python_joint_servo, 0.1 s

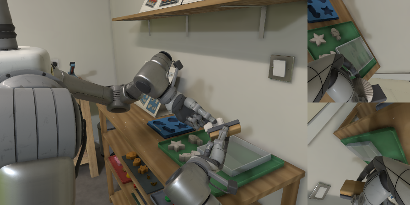R joints -9 7 3 128 -127 38 -30, 537 -174 188, 76 27 60, 50 34 -79, 19, tips 15 28 133, 17 78 136, 7 49 68, -11 46 61. L joints 58 23 -43 119 -144 93 -19, 539 -122 202, 33 -87 -36, -55 -49 68, 31, tips 13 -18 134, 19 -81 136, 7 -49 67, -11 -46 60. Torso joints 733. Base. Camera 55 -554 480, 51 80 -31, 83 -55 -4
right.servo_j([-0.163, 0.129, 0.060, 2.234, -2.212, 0.659, -0.527])
right.gripper.move(0.019)
right.move_thumb(0.015, 0.028, 0.133)
right.move_index(0.017, 0.078, 0.136)
right.move_middle(0.007, 0.049, 0.068)
right.move_ring(-0.011, 0.046, 0.061)
left.servo_j([1.008, 0.393, -0.743, 2.076, -2.516, 1.625, -0.328])
left.gripper.move(0.031)
left.move_thumb(0.013, -0.018, 0.134)
left.move_index(0.019, -0.081, 0.136)
left.move_middle(0.007, -0.049, 0.067)
left.move_ring(-0.011, -0.046, 0.060)
torso.move(0.733)
base.move(0.000, 0.000, 0.000)

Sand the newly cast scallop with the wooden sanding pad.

right.servo_j([-0.156, 0.125, 0.063, 2.235, -2.220, 0.667, -0.521])
right.gripper.move(0.004)
right.move_thumb(0.029, 0.058, 0.123)
right.move_index(0.021, 0.044, 0.123)
right.move_middle(0.007, 0.049, 0.069)
left.servo_j([1.029, 0.379, -0.746, 2.003, -2.512, 1.588, -0.358])
left.gripper.move(0.016)
left.move_thumb(0.012, -0.052, 0.125)
left.move_index(0.021, -0.047, 0.125)
left.move_middle(0.007, -0.048, 0.068)
left.move_ring(-0.011, -0.046, 0.061)
